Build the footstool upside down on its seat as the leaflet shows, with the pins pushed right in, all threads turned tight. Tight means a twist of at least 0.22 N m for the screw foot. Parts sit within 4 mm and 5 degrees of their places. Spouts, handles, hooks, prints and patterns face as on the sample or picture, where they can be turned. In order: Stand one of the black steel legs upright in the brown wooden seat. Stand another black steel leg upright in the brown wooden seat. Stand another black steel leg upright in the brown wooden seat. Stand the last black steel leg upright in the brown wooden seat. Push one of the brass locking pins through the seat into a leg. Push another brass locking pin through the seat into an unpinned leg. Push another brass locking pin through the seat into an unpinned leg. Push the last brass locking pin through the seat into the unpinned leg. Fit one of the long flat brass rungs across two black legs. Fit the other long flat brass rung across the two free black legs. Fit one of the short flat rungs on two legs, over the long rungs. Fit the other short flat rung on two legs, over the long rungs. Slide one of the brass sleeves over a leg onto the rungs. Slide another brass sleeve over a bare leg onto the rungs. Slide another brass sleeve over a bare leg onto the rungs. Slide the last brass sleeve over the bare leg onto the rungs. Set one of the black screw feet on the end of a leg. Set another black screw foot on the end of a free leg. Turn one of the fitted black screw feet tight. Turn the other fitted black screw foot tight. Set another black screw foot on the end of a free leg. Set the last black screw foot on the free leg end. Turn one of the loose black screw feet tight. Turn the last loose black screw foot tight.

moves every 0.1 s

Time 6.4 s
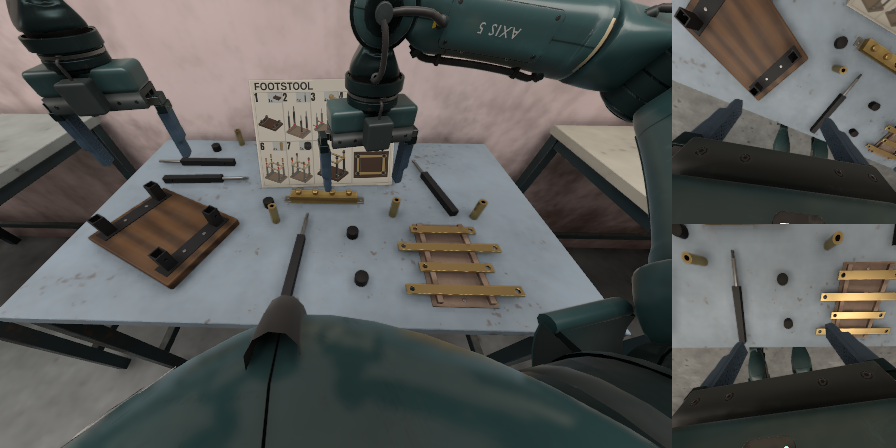C549 R512563328500600500598500520110e585519316 L423555333500600500598500519110e384512269 E489549

hold
E510499
E534495
E562491
E579489
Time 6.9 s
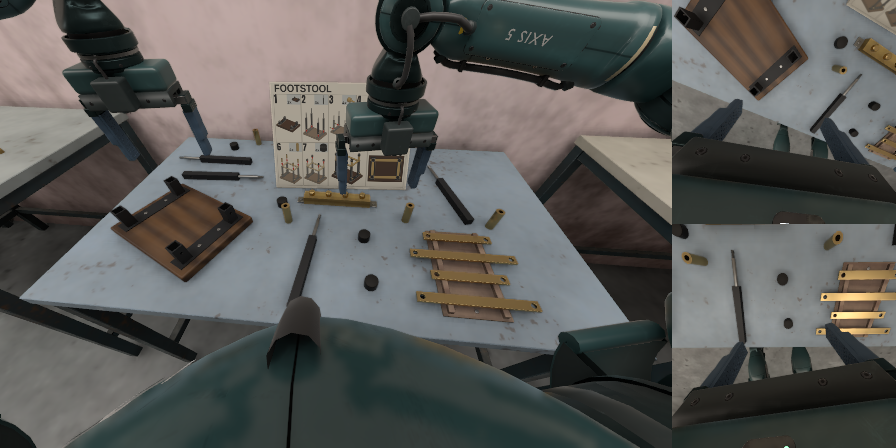C548 R522563326500600500600500509110e593519307 L434555341500600500600500508110e389513281 E495548

E575490
E551493
hold
hold
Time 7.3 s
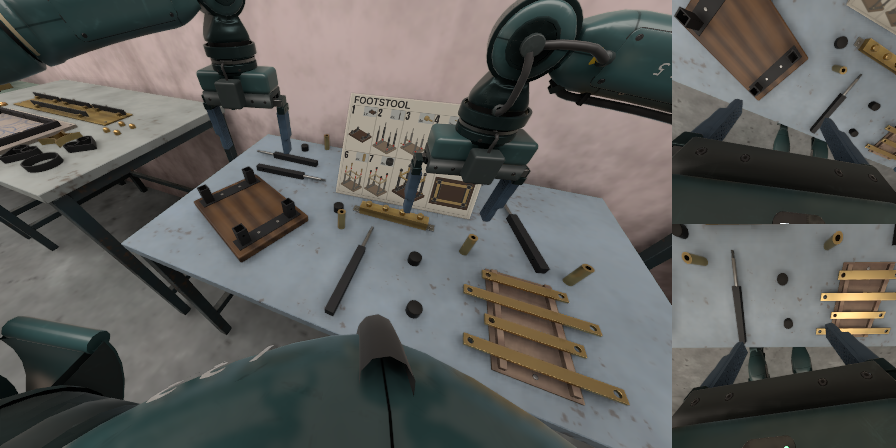C546 R545564317500600500599500484110e609520280 L464556353500600500599500483110e405513307 E509546

hold
hold
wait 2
R500493500 L504505498499501501460
R500487500 L509511494497502501460
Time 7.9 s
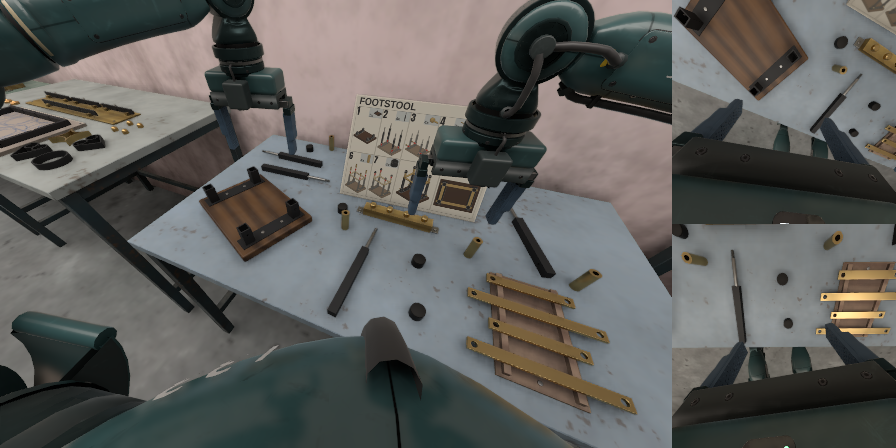C546 R546563316500600500598500483110e610519279 L465556354499600500598501481109e406513308 E510546

R500483500 L518522489495503502460
R500484500 L525531484493504503460
R500490500 L532539480491506505460
L535542478489507505464
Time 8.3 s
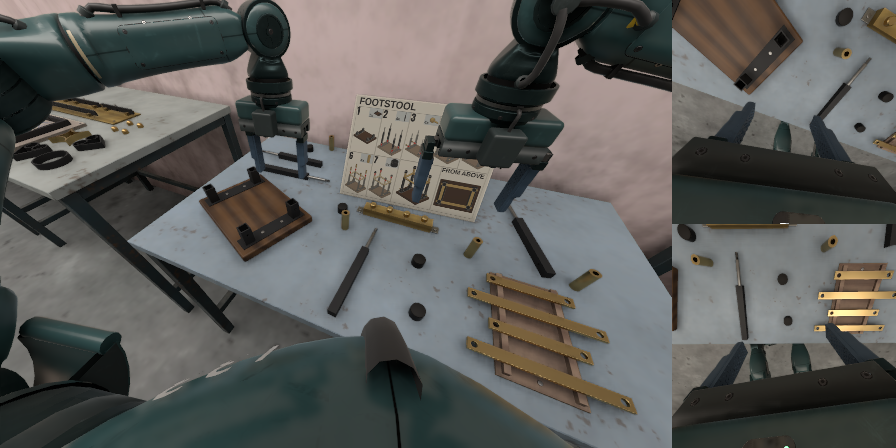C546 R546557316500600500598500483110e609517279 L475568347495599491597503475073e413517313 E510546

L537544477489507504500e535515518
L536544477489506504500e537517516
R500500500 L536543476489506504500e540521515
L537543477488506503500e542525513
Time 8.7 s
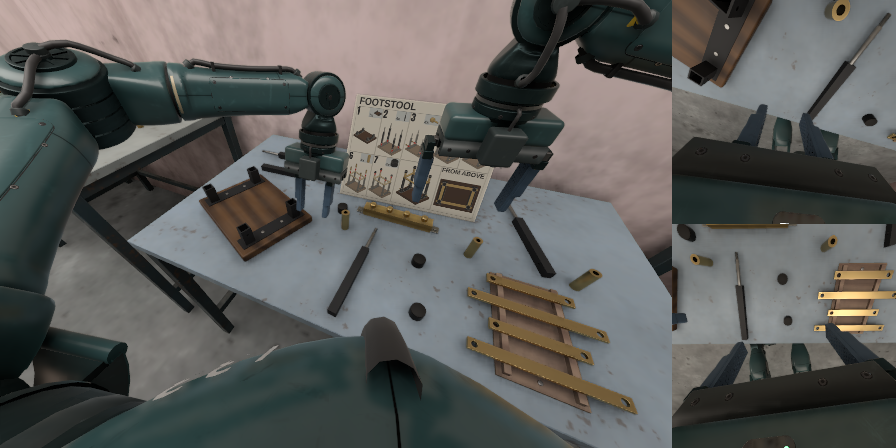C546 R546557316500600500598500483110e609517279 L490586338486596476594505466046e429525320 E510546

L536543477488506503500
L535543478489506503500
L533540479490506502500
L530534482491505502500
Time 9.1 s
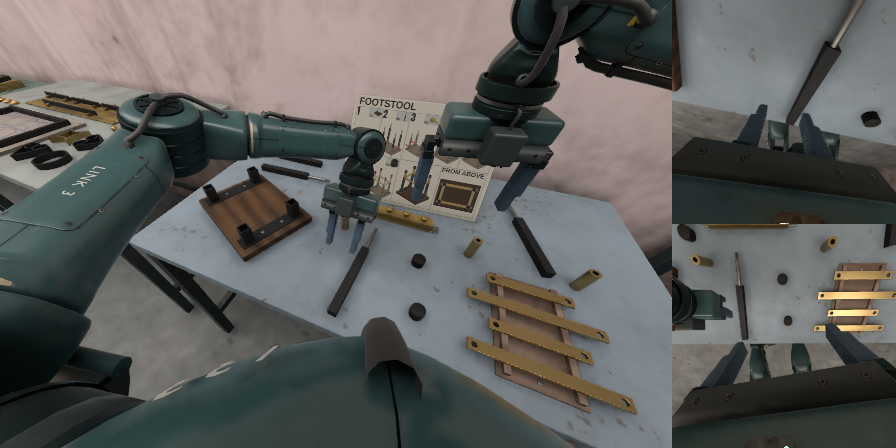C546 R546557316500600500598500483110e609517279 L504604328479590462590502457046e447537323 E510546

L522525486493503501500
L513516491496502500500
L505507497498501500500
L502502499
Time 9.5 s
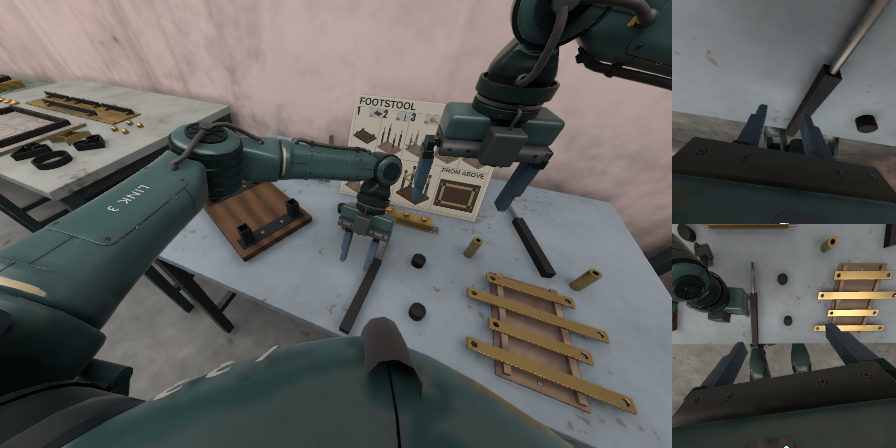C546 R546557316500600500598500483110e609517279 L511611324477587456589500454046e456544323 E510546

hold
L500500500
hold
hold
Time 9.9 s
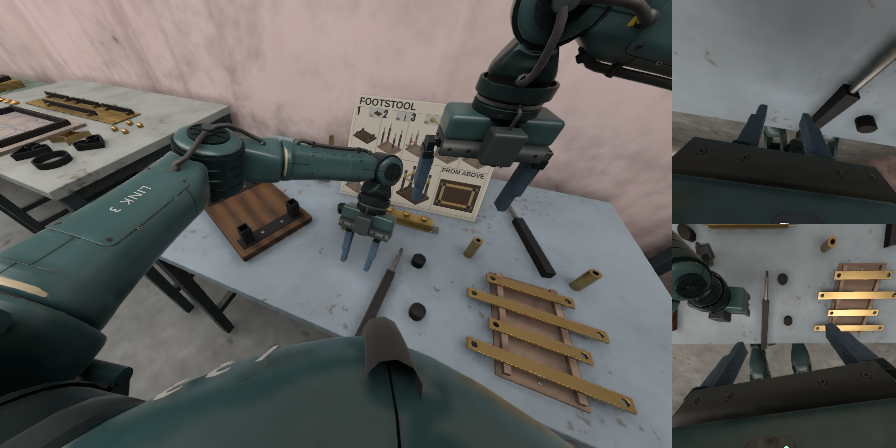C546 R546557316500600500598500483110e609517279 L511611324477587456589500454046e456544322 E510546

R505500499 L500499499501503498500
R513500498 L500497498501508497500
R527500496 L500495496502517494500e499491501
R540500493 L501493494503526491500e496486501
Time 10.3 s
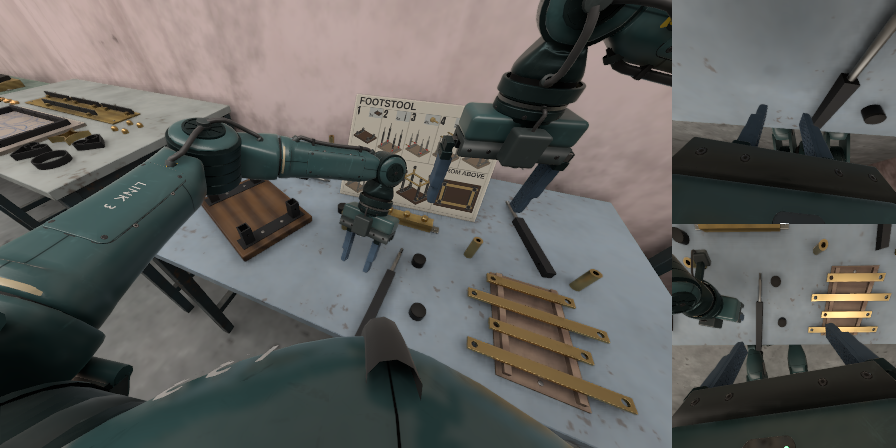C546 R553557315500600500598500483110e612518275 L511610323475589462579496439046e455542323 E510546

R548500491 L501492492504533489500
R548499491 L501491491504537489500
R538500494 L501492491503538491500
R525500496 L501493492503539492500
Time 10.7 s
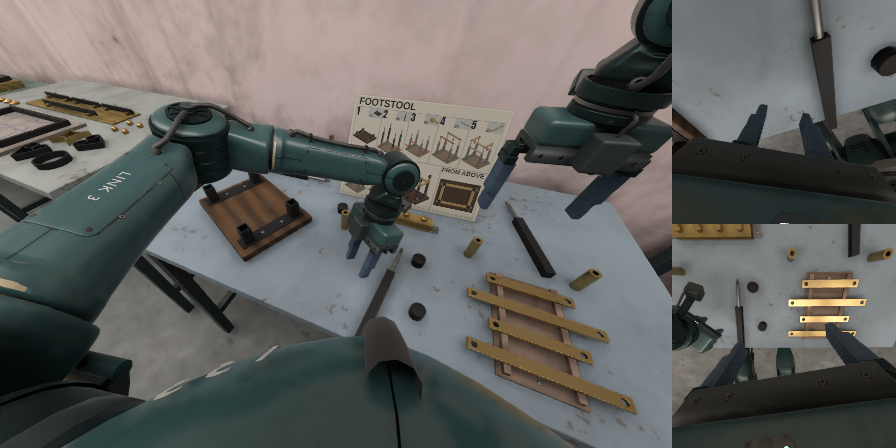C546 R571557312499600500599501483110e623522263 L511606319473594480537491408046e453538323 E510546

R512500498 L502495491503539493500e498491500
R505500499 L502495491503539494500e500488499
Re499497499 L502496491502539495500
R500500500 L502498491502539496500
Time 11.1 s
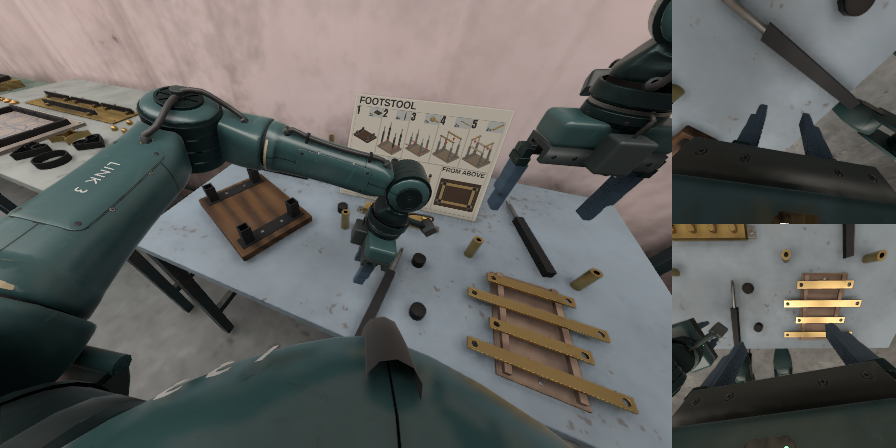C546 R573557311499600500599500483110e624523261 L512605316475597497488494401046e453533323 E510546

L503497491503539496500
L503500490504540497500
L503501491504540497500
L503502491505539498500
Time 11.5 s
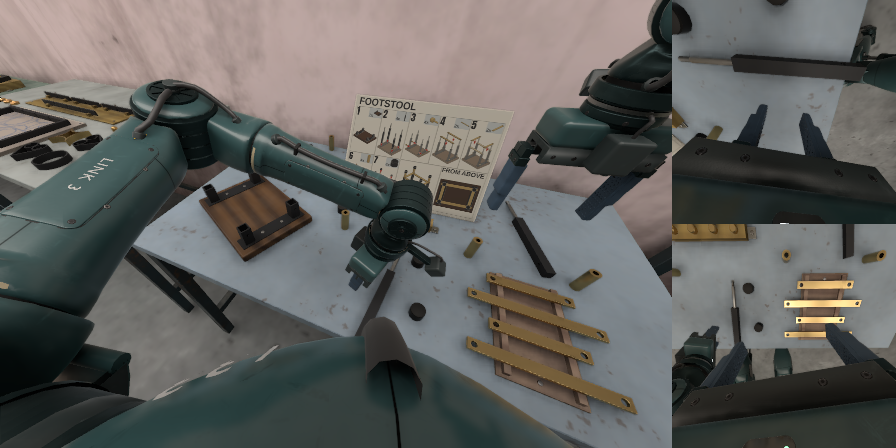C546 R573557311500600500598500483110e624522260 L513605312485597516430501428046e452532323 E510546

L504503491505539498500e499492499
L504504490506539499500
L504504490507539499500
L504505490508539499500
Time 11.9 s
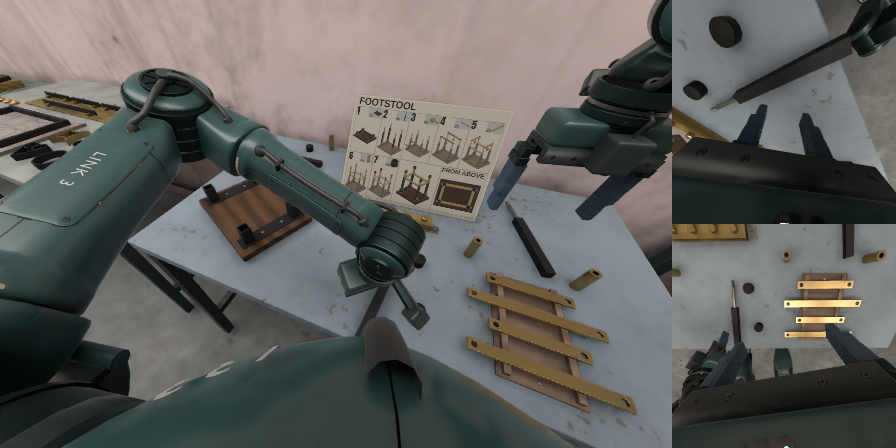C546 R573557311500600500598500483110e624522260 L515606308500595530403507477046e451529322 E510546

L505507490509538500500
L505508490510538501500
L505508490511536502500
L504507490512533502500
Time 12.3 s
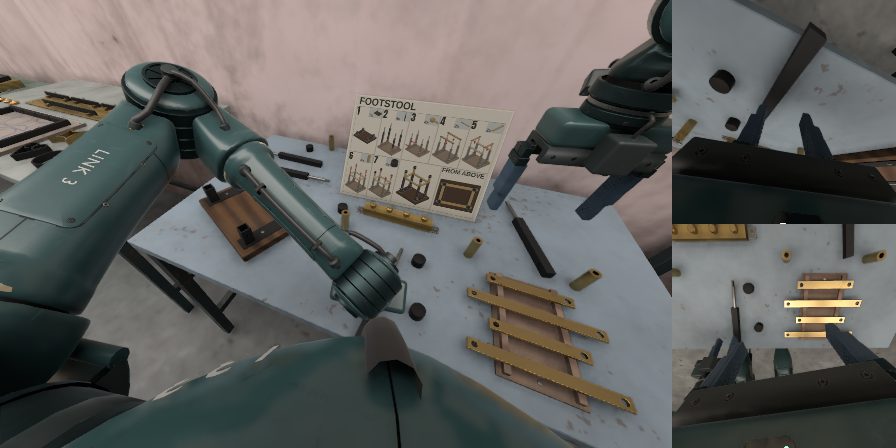C546 R573557311500600500598500483110e624522261 L517609304517590540405505530046e452527322 E510546

L503506492510525501500
L502505495507516501500
L501503498503508501500
hold
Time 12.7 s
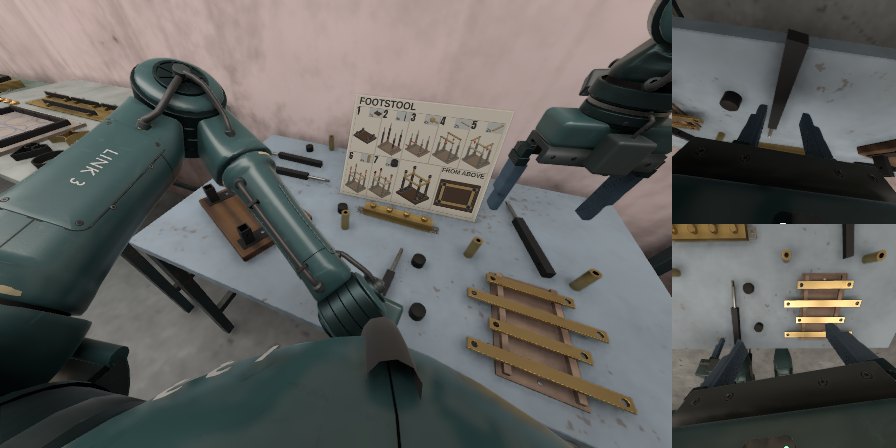C546 R573557311500600500598500483110e624522261 L518611302525587543413500550046e455527322 E510546

hold
L503504501500500500500
L506510502500501500500
L508517504
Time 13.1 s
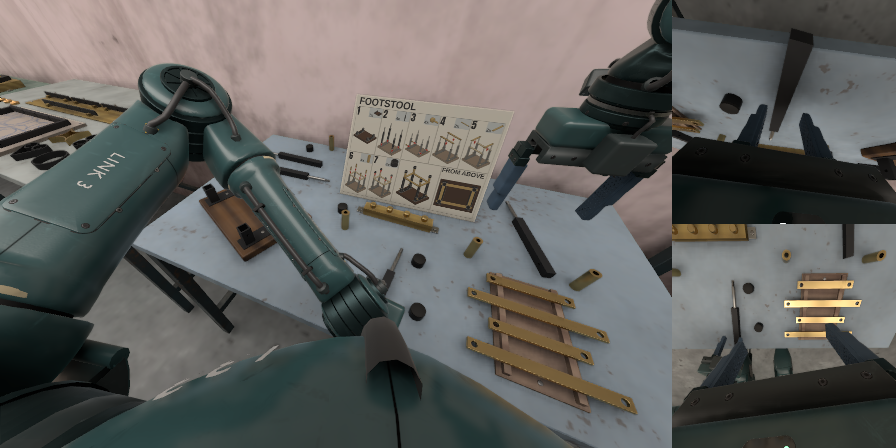C546 R573557311500600500598500483110e624522261 L519614302525587543414500551046e456528322 E510546

L509520506500501500500
L507517506
L504512505
hold
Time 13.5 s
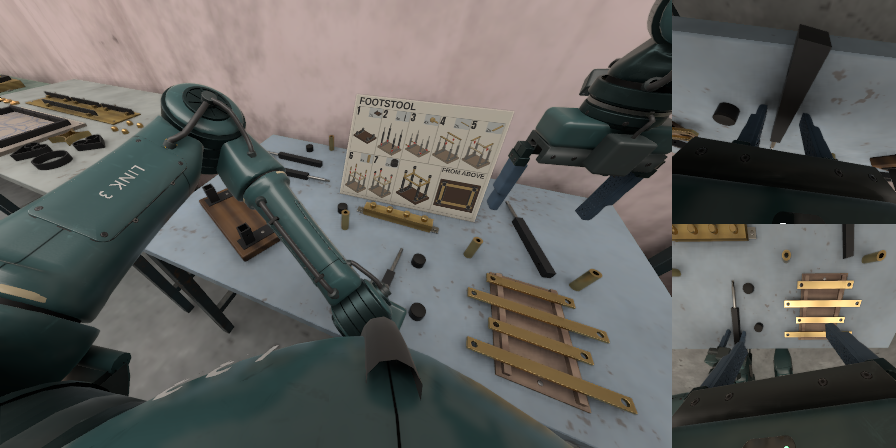C546 R573557311500600500598500483110e624522261 L522620305525587543414500551046e458533322 E510546

hold
hold
L500500500500500500460
L500500500500500500460
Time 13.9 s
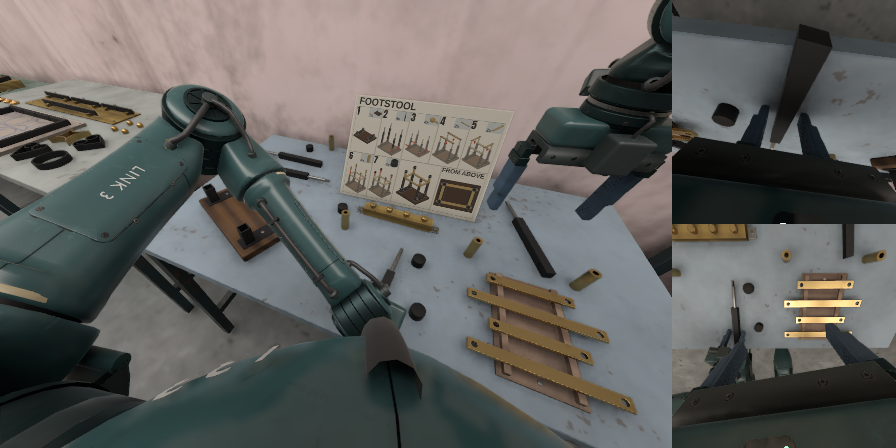C546 R573557311500600500598500483110e624522260 L522620305525587543414500551036e458533322 E510546

L500500500500500500460
hold
hold
hold
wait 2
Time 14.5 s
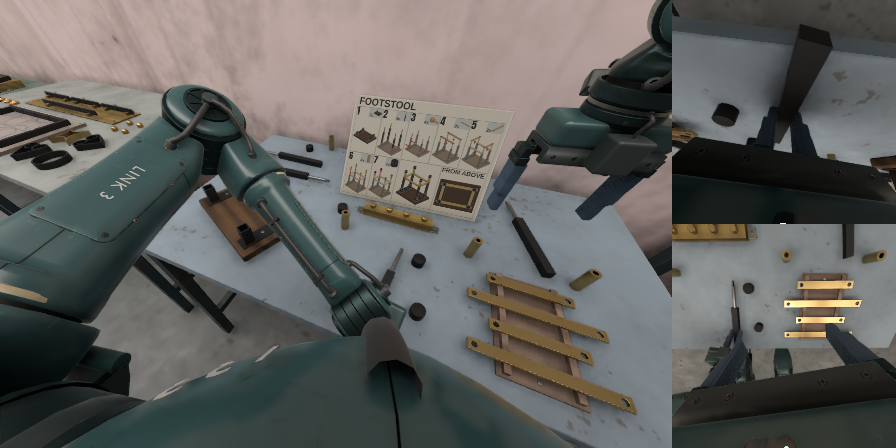C546 R573557311500600500598500483110e624522260 L522620305525587543414500551019e458533322 E510546

L500492500
L499483501500499499500
L495471507500496497500
L489463514499491493500
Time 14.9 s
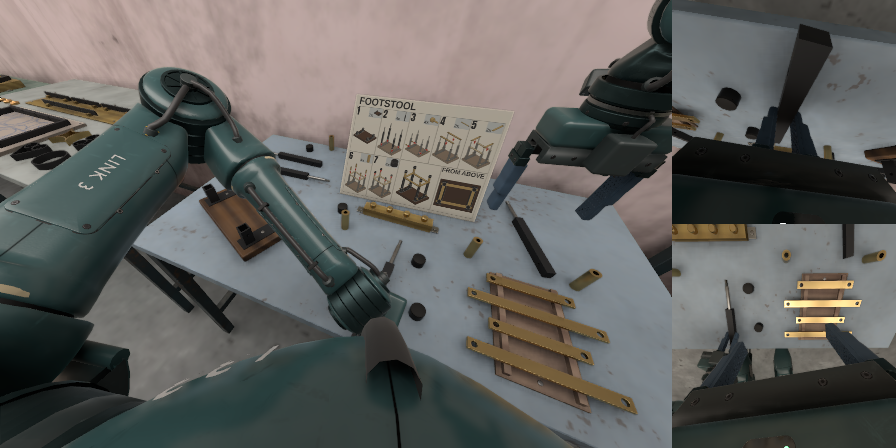C546 R573557311500600500598500483110e624522260 L520612306526586543412502548019e455529322 E510546

L479461525497484488500e449478499
L471465535495478483500e432486496
L465470542494474480500e422496490
L462473545493472479500e420503483
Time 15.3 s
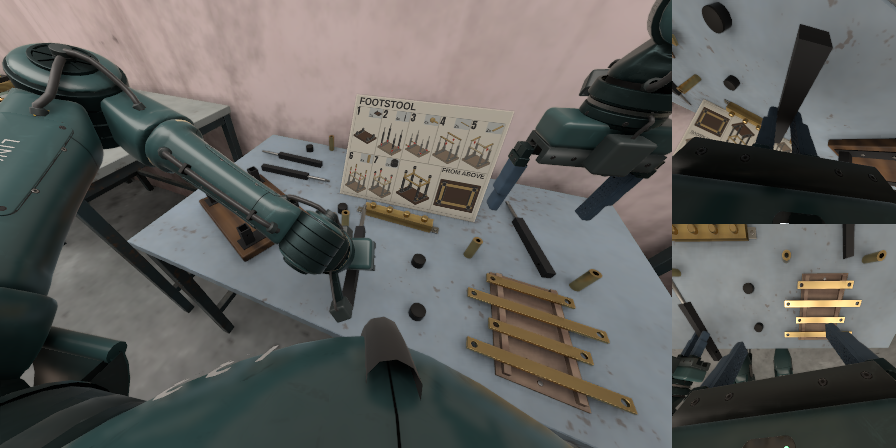C546 R573557311500600500598500483110e624522260 L508598321533583546405528517019e429523320 E510546

L461474546492472478500e424506475
L461473547491473477500e432508469
L461474547491473477500e439509466
L460475547490473476500e450511465
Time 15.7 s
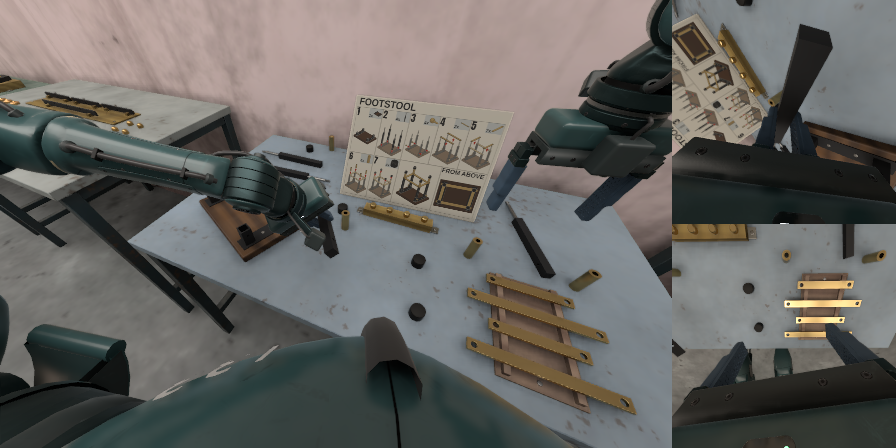C546 R573557311500600500598500483110e624522260 L492588340540577549421556476019e400526308 E510546

L460478547489473476500e459510467
L460479548488474476500
L460481548488474475500
L459483548487475474500
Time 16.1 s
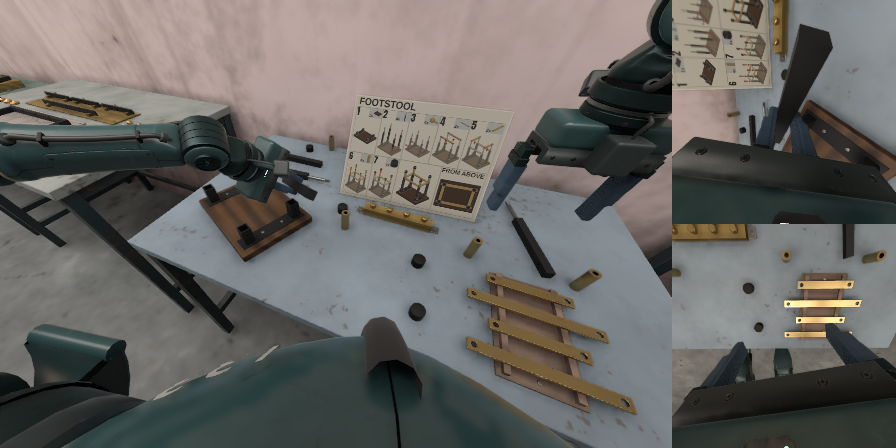C546 R573557311499600500598500483110e624522260 L478580358547572552454570445019e386530296 E510546

L458486548486475474500
L459487549486475474500
L459491549485476474500
L458492549484477473500
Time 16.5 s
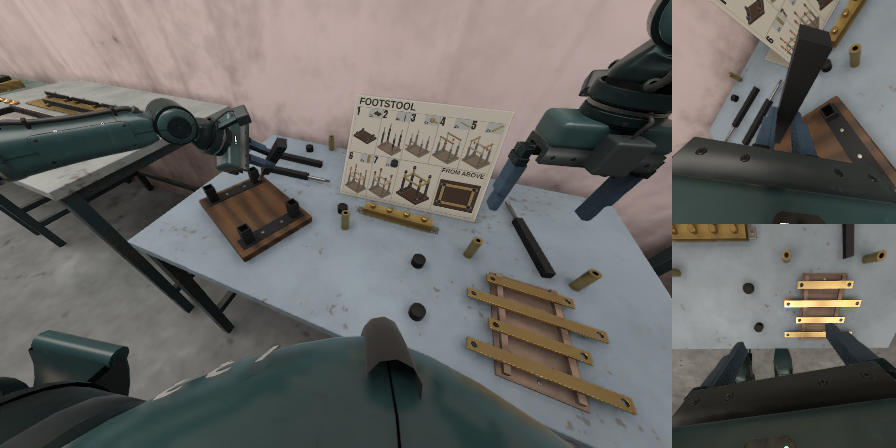C546 R573557311500600500598500483110e624522260 L459575381555563555510560421019e382534292 E510546

L458493549483477473500
L459493549483478473500e509506511
L460494547482479473500
L461496545483481474500
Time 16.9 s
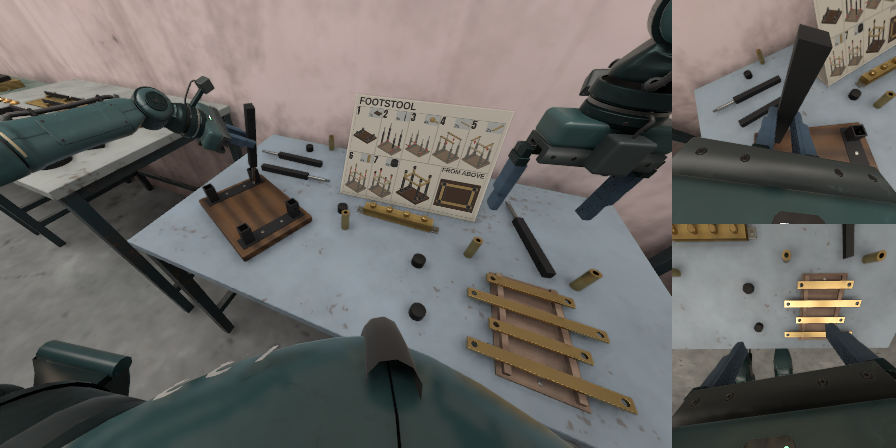C546 R573557311500600500598500483110e624522260 L442573401561556556552525418019e385537297 E510546

L467501539485484477500
L473507532490487483500
L482516521496492492500
L488523512500495499500
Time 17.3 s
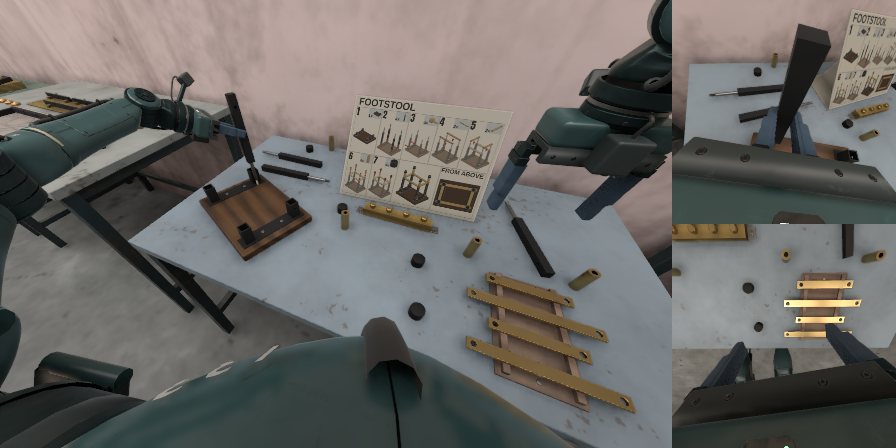C546 R573557311499600500598501483110e624522261 L434572411567549556566497425019e393542306 E510546

L492524507
hold
hold
L494529506
L494533507503498508500
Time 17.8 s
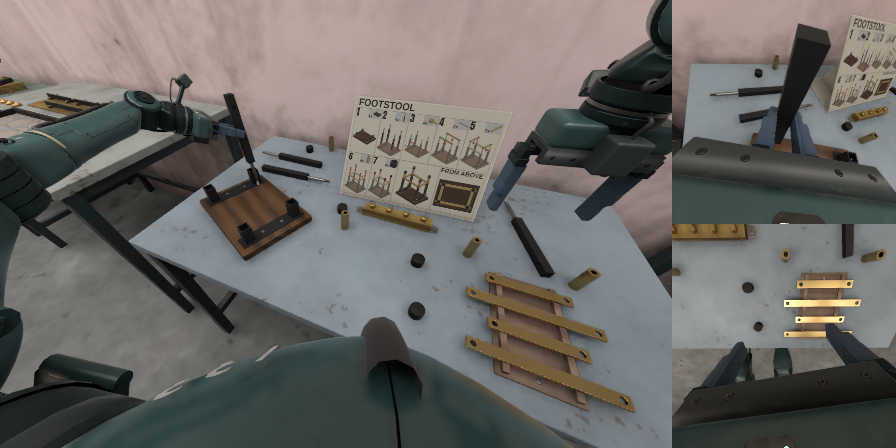C546 R573557311499600500598501483110e624522262 L433572412567547557566495425019e394544306 E510546

L493539509
L492544510504498510500
L492549510
L498506504499500500500
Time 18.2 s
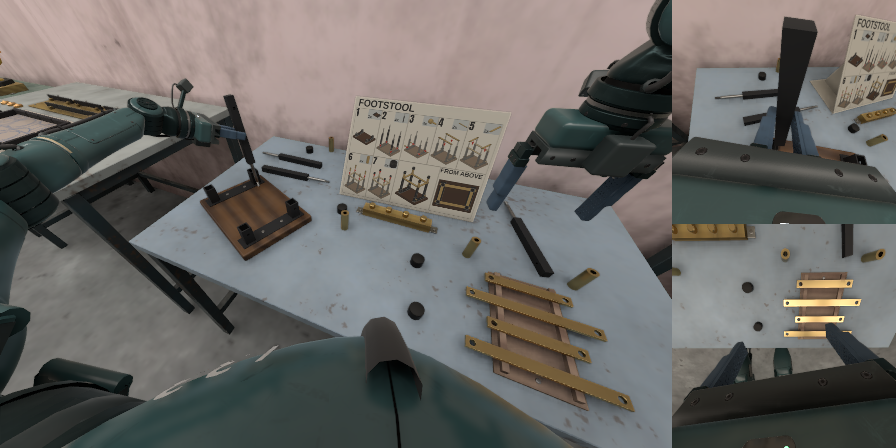C546 R573557312499600501598501483110e623522262 L433574414566545560567499426022e394546307 E510546

hold
hold
hold
hold
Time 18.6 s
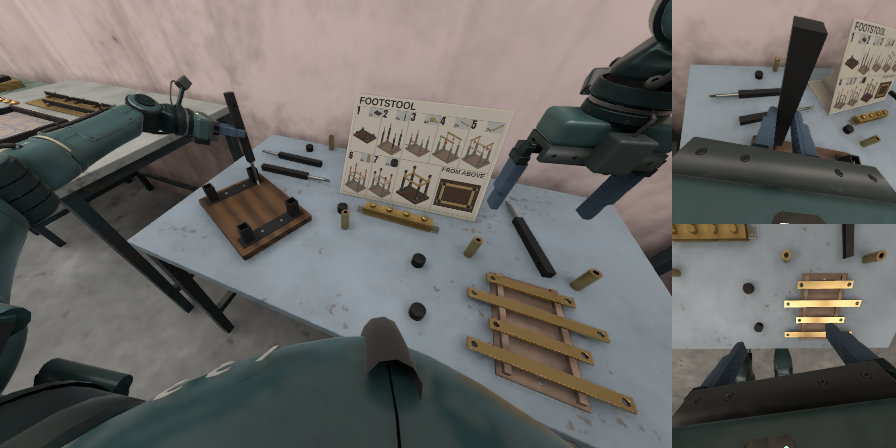C546 R573557311499600500598501483110e624522261 L434573412568545558566494426020e395545306 E510546

L498498502
R500501500 L498494501
L498491501
L497491501
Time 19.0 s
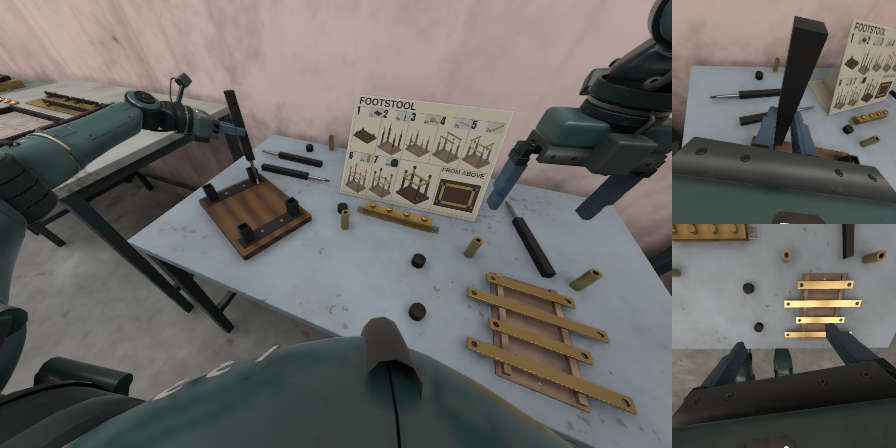C546 R573557311500600500598500483110e624522261 L434572413568546558567495426020e395544305 E510546

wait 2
L498499501
hold
L498500501
L497503501
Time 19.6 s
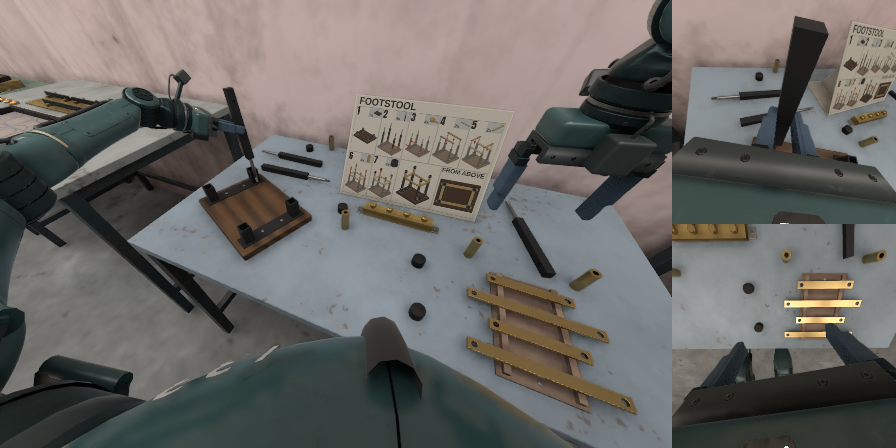C546 R573557311500600500598500483110e624522261 L434571413568546557566495425020e395544306 E510546

L497508501503499502500
L496512501504499503500
L495513502504499504500
L495516502504499505500
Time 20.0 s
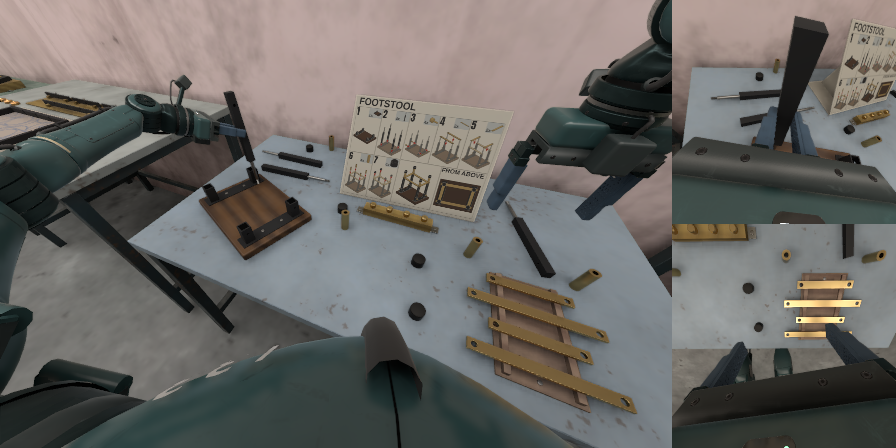C546 R573557311499600500598501483110e624522261 L434573413568544558566496425020e394546306 E510546

L495522503504499506500
L494527503505499506500
L494532504504499507500
L494535505
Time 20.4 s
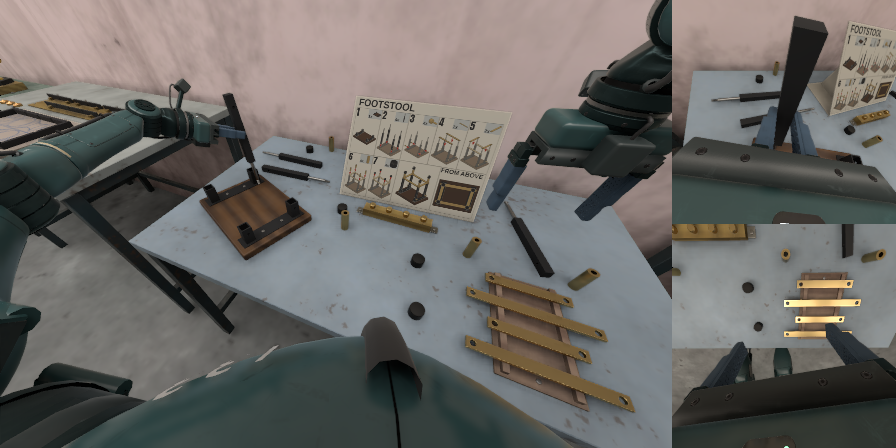C546 R573557312499600501598501483110e624522262 L433573413569541560566498425020e393547306 E510546

L495539506502498508500
L495541506
L495544506
hold
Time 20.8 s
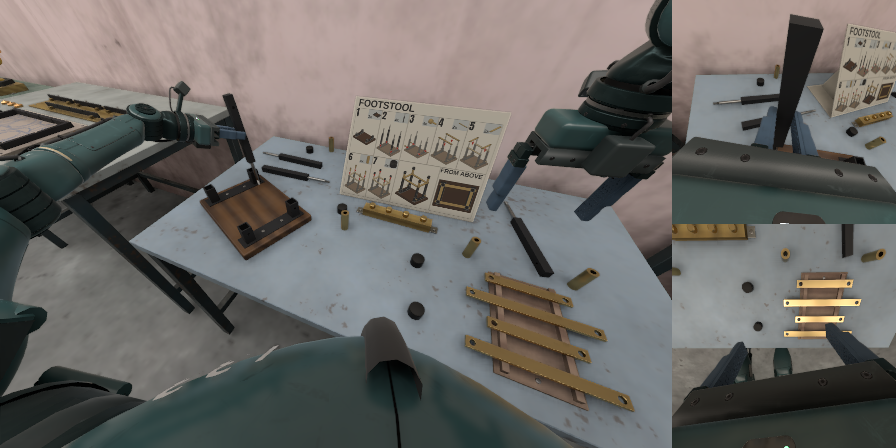C546 R573557312499600501598501483110e623522262 L433573414569539561567500426021e393549306 E510546

R498502505 L499506504498500500500
L498506505499500500500
L500506504
hold
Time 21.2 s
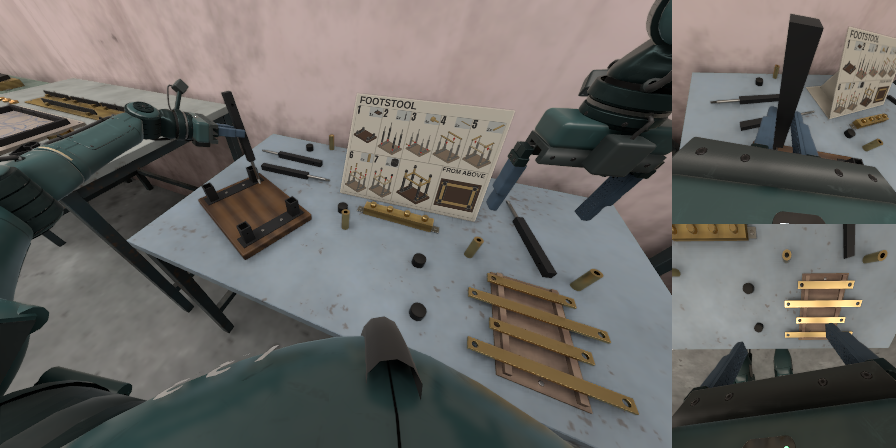C546 R573557311500600500598500483110e624522260 L433573413570538560566496425021e394549304 E510546

hold
L498500502
L499497501
L499494501
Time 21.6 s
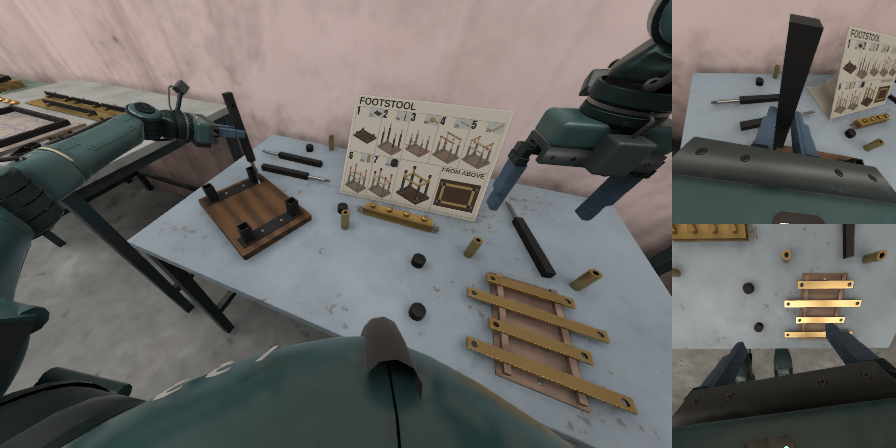C546 R573557311500600500598500483110e624522260 L433573413570539560567496425021e394549304 E510546

L498492501
L498494501
hold
hold
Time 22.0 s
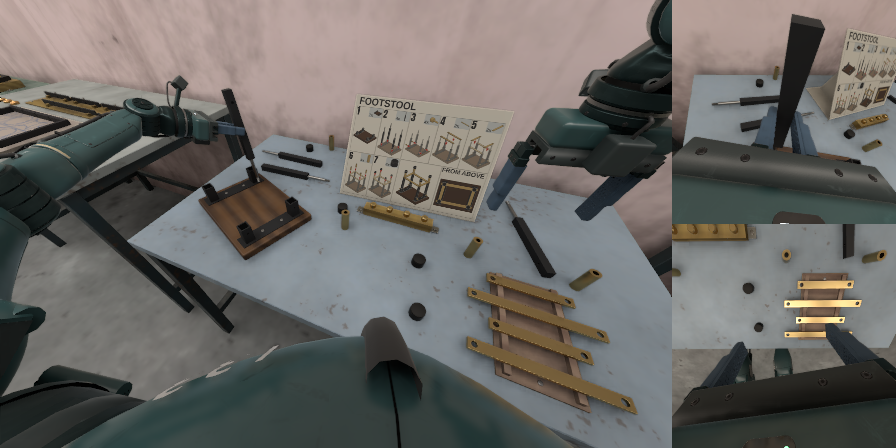C546 R573557311500600500598500483110e624522260 L433571413570539560567497425020e394548304 E510546

hold
L497504501
L497509502503499504500
L496514502503499505500
L496516502503499506500
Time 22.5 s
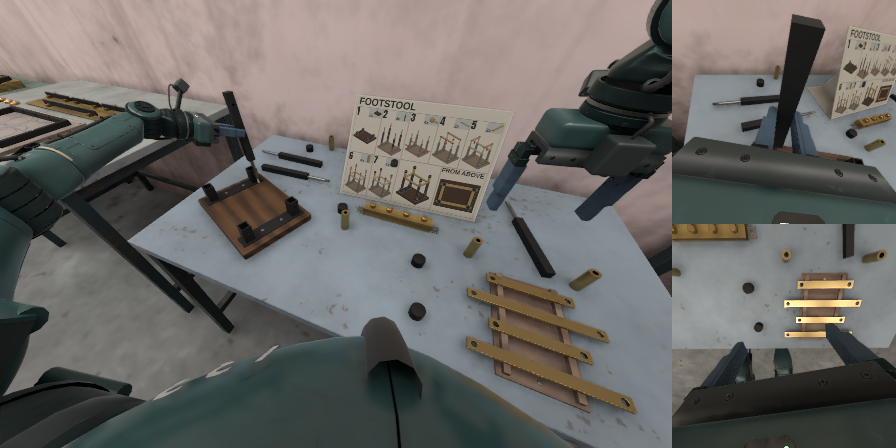C546 R573557311500600500598501483110e624522261 L433573413569538561567498426020e394549305 E510546

L495522502502499506500
L494528503502499508500
L494532504
L495535504
